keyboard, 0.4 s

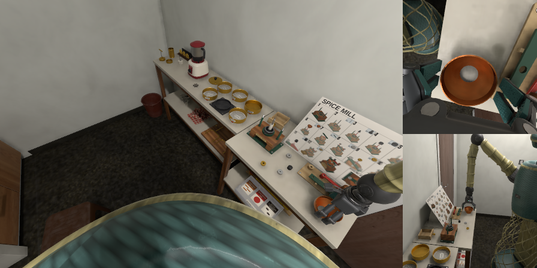R 525 688 171, -1 100 0, 81 0 59, 112. Camera 730, 0 77 64, 100 0 0

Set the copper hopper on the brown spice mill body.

> f1 x40
